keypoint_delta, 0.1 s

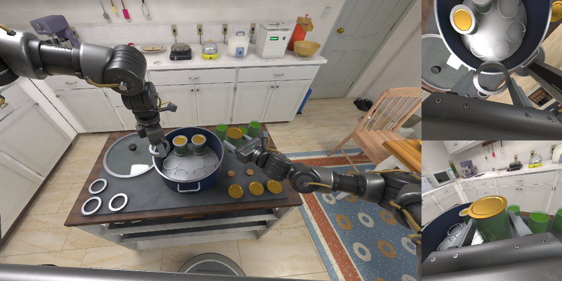R 95 469 440, -58 21 79, 81 -1 59, 69. L -189 429 367, 0 100 0, 49 0 -87, 72. Camera 684, 0 73 68, 100 0 0

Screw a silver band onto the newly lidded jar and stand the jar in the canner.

R455501467520498523512499500 L548476508506500517493500484
